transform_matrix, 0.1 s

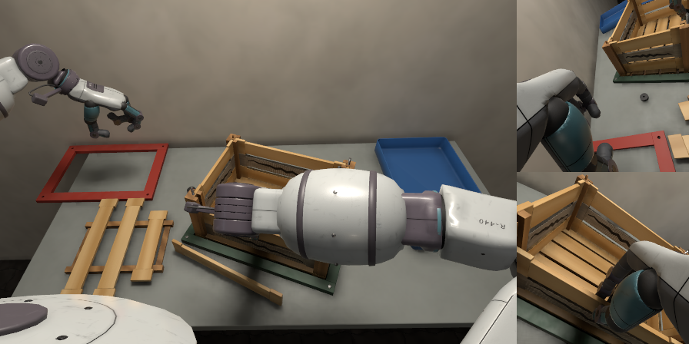R 612 14 108, 0 0 -100, 100 -1 0, 5, tips 21 44 154, 30 69 155, 6 69 155. L 724 465 203, 0 0 -100, -64 77 0, 28, tips 24 -24 134, 25 -91 135, 9 -55 92. Base. Camera 191 -175 764, 65 28 -71, 36 -93 -3
right matrix: 0.015 1.000 0.000 0.612 1.000 -0.015 0.001 0.014 0.001 0.000 -1.000 0.108; gripper: 0.005; thumb: 0.021 0.044 0.154; index: 0.030 0.069 0.155; middle: 0.006 0.069 0.155
left matrix: -0.766 -0.643 -0.001 0.724 -0.643 0.766 0.005 0.465 -0.002 0.004 -1.000 0.203; gripper: 0.028; thumb: 0.024 -0.024 0.134; index: 0.025 -0.091 0.135; middle: 0.009 -0.055 0.092
base: 0.000 0.000 0.000

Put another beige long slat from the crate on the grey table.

right gripper: 0.000; thumb: 0.023 0.061 0.148; index: 0.029 0.055 0.150; middle: 0.006 0.061 0.152
left matrix: -0.766 -0.643 0.000 0.723 -0.643 0.766 0.005 0.465 -0.003 0.004 -1.000 0.203; middle: 0.009 -0.054 0.092
